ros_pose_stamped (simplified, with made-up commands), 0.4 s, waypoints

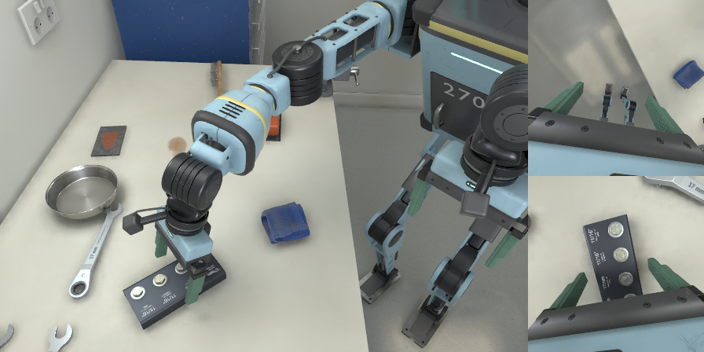R 764 -200 40, 29 -3 -96, -10 -100 0, 108. L 479 117 225, 0 0 -100, 0 -100 0, 110. Camera 909 187 662, -49 -53 -70, -74 67 1
right_pose: {position: {x: 0.7635, y: -0.2001, z: 0.0404}, orientation: {x: 0.988, y: -0.049, z: 0.148, w: 0.006}}
right_gripper: {position: 0.1082}
left_pose: {position: {x: 0.4794, y: 0.1171, z: 0.2254}, orientation: {x: 1.000, y: 0.001, z: 0.000, w: 0.000}}
left_gripper: {position: 0.1100}

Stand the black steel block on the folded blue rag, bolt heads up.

right_pose: {position: {x: 0.7671, y: -0.2007, z: 0.0207}, orientation: {x: 0.988, y: -0.049, z: 0.149, w: 0.006}}
left_pose: {position: {x: 0.4794, y: 0.1172, z: 0.2255}, orientation: {x: 1.000, y: 0.000, z: 0.000, w: 0.000}}
